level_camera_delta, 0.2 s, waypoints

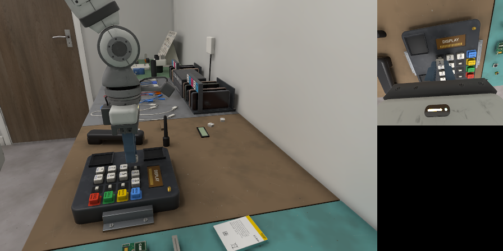R -126 264 451, 0 100 1, 15 1 -99, 19. Base. Camera 339, 0 40 92, 100 0 0

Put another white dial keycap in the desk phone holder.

R500508499499493500494 B500500500
